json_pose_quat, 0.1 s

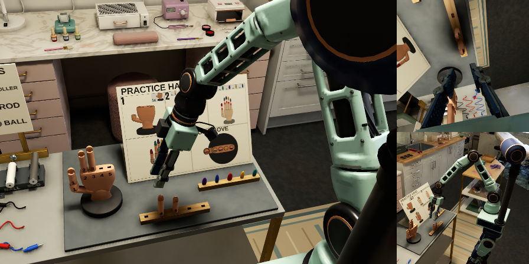R 452 257 183, -1 34 -94, -100 0 1, 36. Base. Camera -247 390 901, 74 -25 -63, -28 -96 5
{"arm": {"position": [0.452, 0.257, 0.183], "rotation": [0.118, -0.697, 0.697, 0.122], "gripper": 0.036}, "base": [0.000, 0.000, 0.000]}

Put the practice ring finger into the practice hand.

{"arm": {"position": [0.445, 0.247, 0.153], "rotation": [0.117, -0.697, 0.697, 0.121]}}
